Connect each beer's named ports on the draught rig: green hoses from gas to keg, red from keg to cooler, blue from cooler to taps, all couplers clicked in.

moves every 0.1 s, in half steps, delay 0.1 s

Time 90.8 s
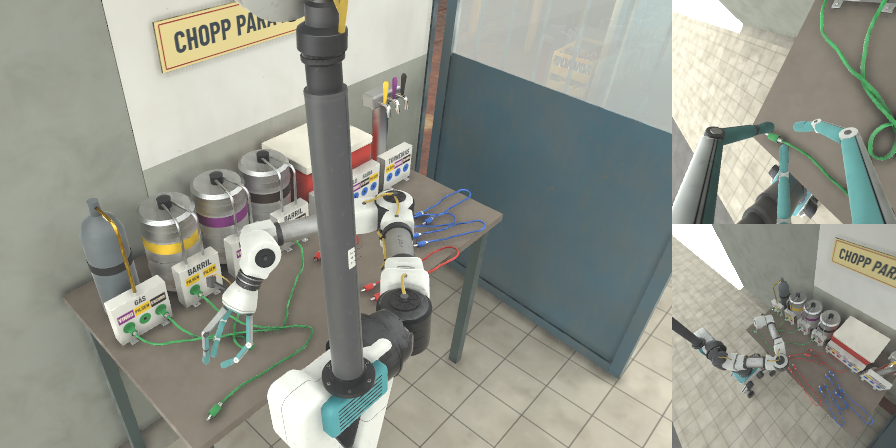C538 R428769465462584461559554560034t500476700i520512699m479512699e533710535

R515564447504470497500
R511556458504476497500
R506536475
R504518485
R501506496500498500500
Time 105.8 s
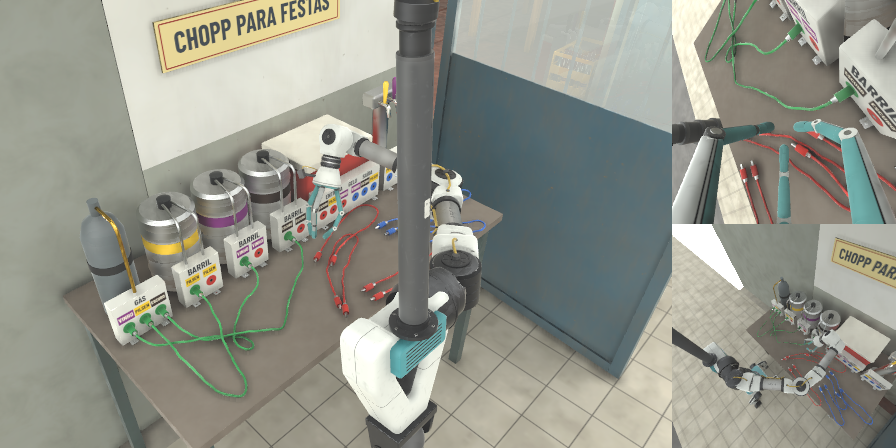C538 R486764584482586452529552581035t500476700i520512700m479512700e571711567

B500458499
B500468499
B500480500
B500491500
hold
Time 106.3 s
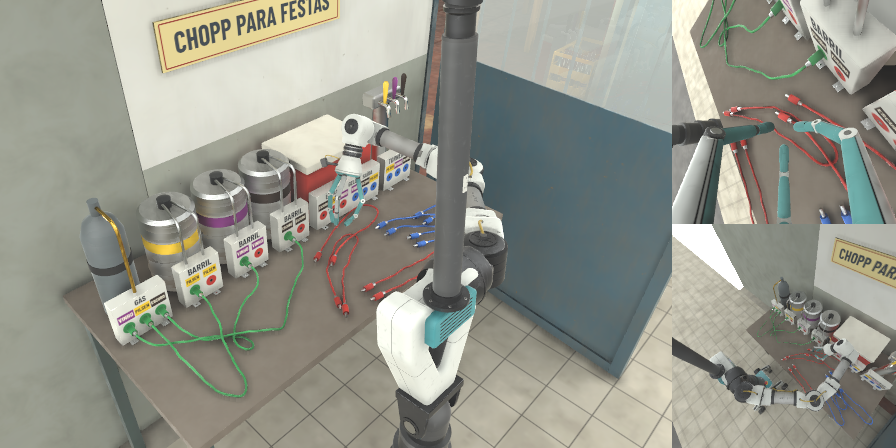C538 R500764599482586452529552581035t500476700i520512700m479512700e585711581

hold
hold
hold
hold
hold
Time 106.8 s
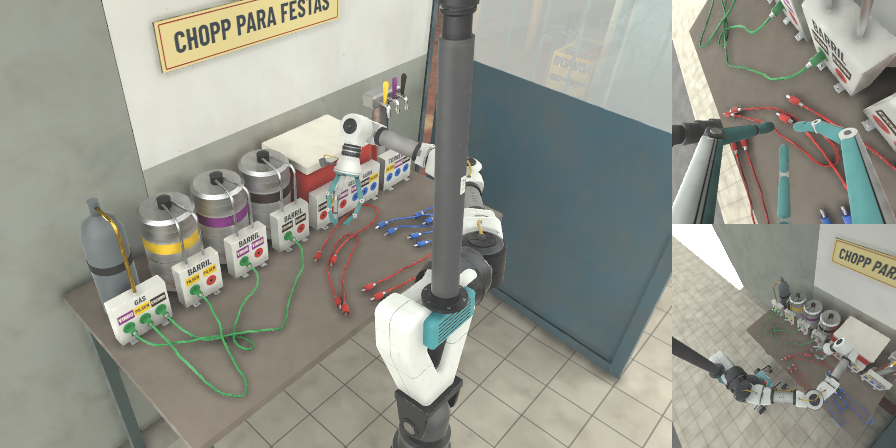C538 R499764598483586452529551581035t500476700i520512700m479512700e585711581

hold
hold
hold
R496524489
R490552479
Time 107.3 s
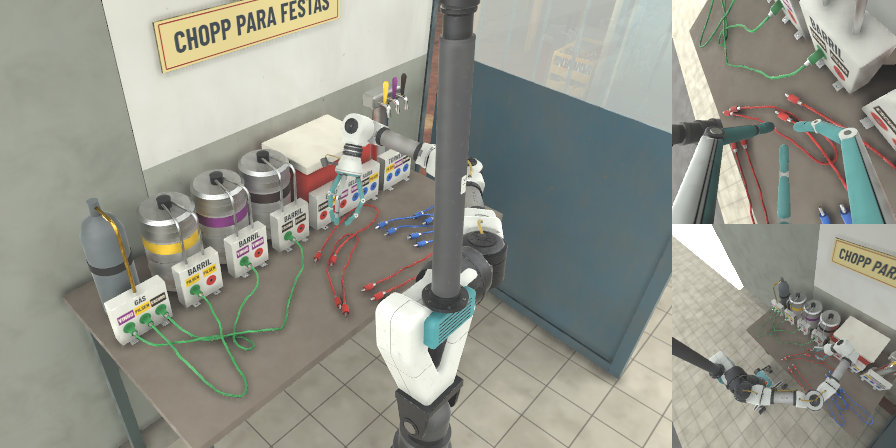C538 R500764599482586452529551581035t500476700i520512700m479512700e585711581

R485576472
R482580469
R485572470500498500500
R488558476
R493536483
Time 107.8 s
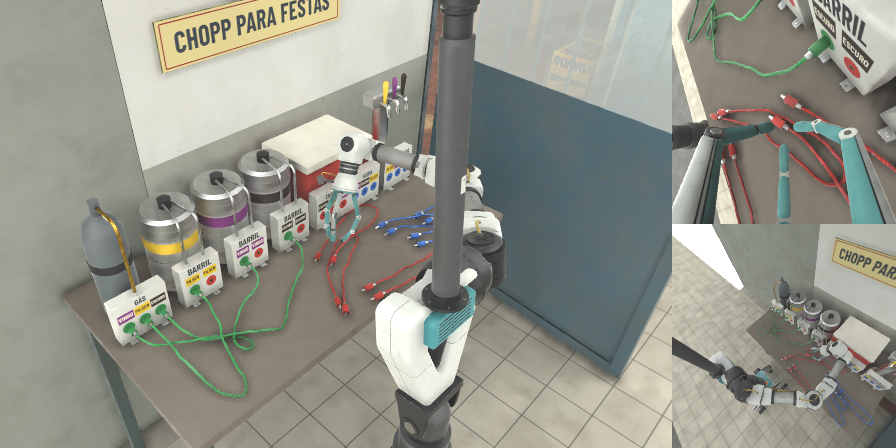C538 R497778594483586452529551581035t500476700i520512700m479512700e586717581

hold
hold
R502500498
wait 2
R500504490500496500500t500505500i496497500m505497500
R499508484500492500500
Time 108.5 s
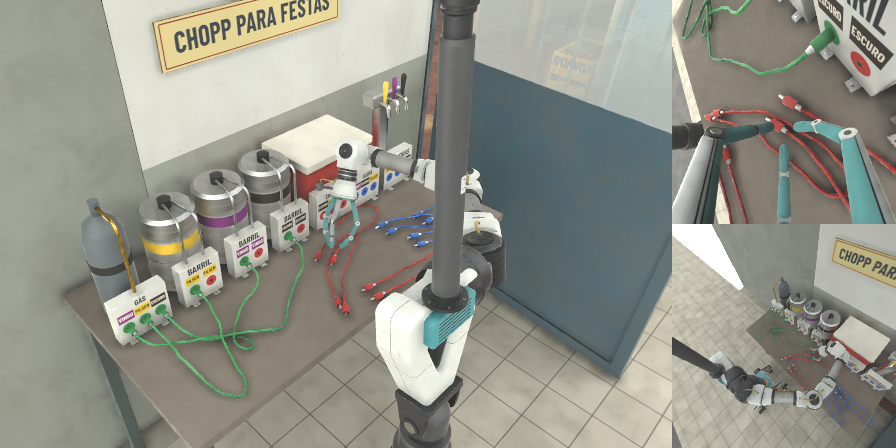C538 R497782593483586452528551581035t500476700i520512700m479512700e585719580

R498514478500488500500t500505500i496497500m505497500
R498516478500486500500t500505500i495497500m505497500
R499520480500488500500t500502499i497498499m503498499
R501524482500490500500t500507498i492495497m509495497
R501524484t500502499i498499499m502498499
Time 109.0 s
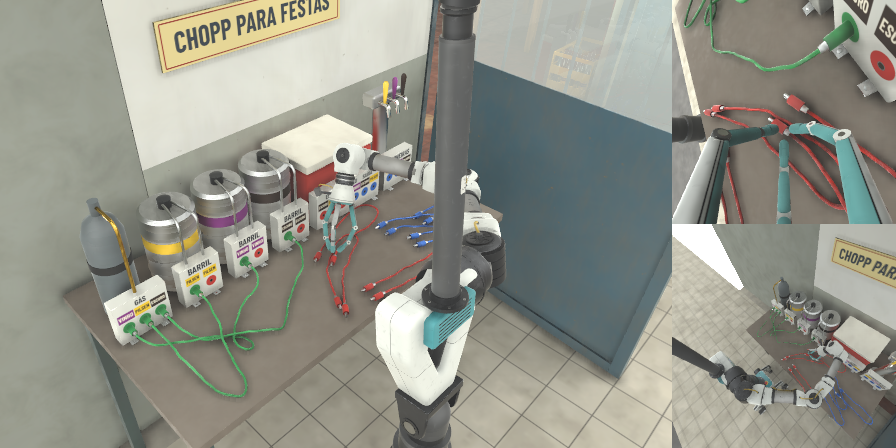C538 R497785589487586450522552583018t500484699i513508699m487508700e584720580

R505524483t500505499i495497498m506497498
R511516480t500498502i502502502m497502502
R516508477t500498501i501501501m499501501
R518500477t500495501i504503501m496502501
R517498479t500493500i507505501m493504500
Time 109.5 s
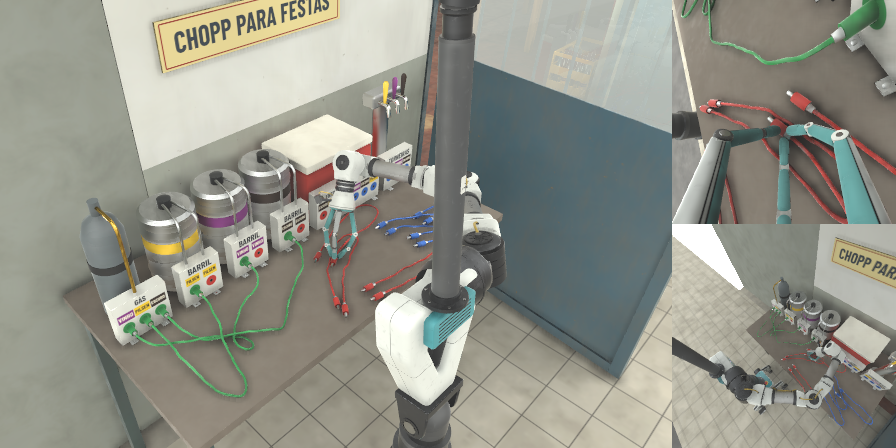C538 R498789586488586450520552583011t500487699i510505698m490506699e586722580

R512492488t500491500i508506501m490505500
R508486497i507505501
R503480506m496502500
R502476510
R502474512
